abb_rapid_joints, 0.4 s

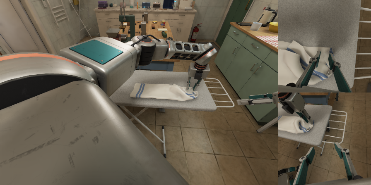R joints 82 11 -80 53 -98 67 -54, 740 26 1009, 22 61 -77, 94 -34 -1, 72. L joints 85 24 -98 51 -120 87 38, 743 297 905, 15 5 -99, 56 -83 4, 30. Torso joints 340. Camera 93 63 1431, 46 55 -69, 77 -64 0
T_ROB_R: MoveAbsJ [81.7,11.3,-80.4,53.0,-97.5,67.1,-53.8], vmax, fine, tool0;
T_ROB_R: g_MoveTo 72.3;
T_ROB_L: MoveAbsJ [85.2,23.6,-97.9,50.5,-119.5,87.3,37.6], vmax, fine, tool0;
T_ROB_L: g_MoveTo 30.0;
Set_torso [339.5];

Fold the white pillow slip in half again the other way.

T_ROB_R: MoveAbsJ [81.7,11.3,-80.4,52.9,-97.5,67.2,-53.8], vmax, fine, tool0;
T_ROB_L: MoveAbsJ [84.7,24.4,-97.8,51.4,-119.7,86.6,38.0], vmax, fine, tool0;
T_ROB_L: g_MoveTo 24.0;
